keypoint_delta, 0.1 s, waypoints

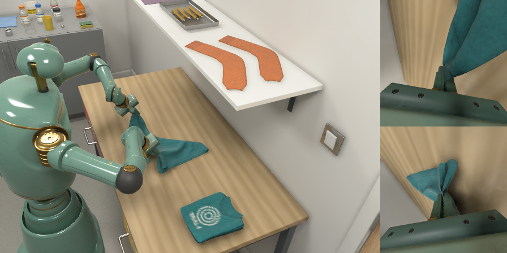R -119 1056 1132, 40 80 45, -76 56 -33, 4. L -243 1053 1425, 42 81 41, -76 56 -33, 3. Base. Camera 1142, 2 62 78, 100 -3 0

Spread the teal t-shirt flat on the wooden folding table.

R487514491493507495499501498 L487515495496501502490507499 B500501500
